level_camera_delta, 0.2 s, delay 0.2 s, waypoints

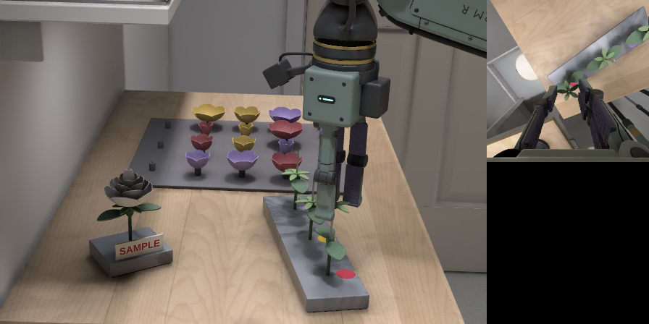R 108 358 804, 0 100 0, 45 0 89, 37. Base. Camera 1327, 1 37 93, 100 -3 0

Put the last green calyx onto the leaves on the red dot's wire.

R500513500500500500499 B500500500
